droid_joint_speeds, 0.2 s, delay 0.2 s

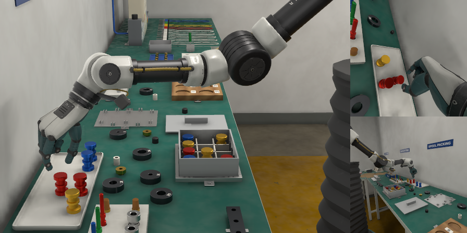R joints 35 23 57 29 -54 -34, 607 -446 83, 8 -19 -98, 97 26 3, 20, tips 15 23 124, 15 71 126, 7 43 74, -10 41 66, -21 39 59. Torso joints 434. Base. Camera 877 531 551, -47 -81 -35, -86 50 0

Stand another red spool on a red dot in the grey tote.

[0.05, -0.02, -0.20, 0.03, 0.13, -0.10, 0.75, 0.000, 0.000, 0.000, 0.000, 0.000, 0.000, 0.000, 0.000, 0.000, 0.000, 0.000, 0.000, 0.000, 0.000, 0.000, 0.000, 0.000, 0.000, 0.00]
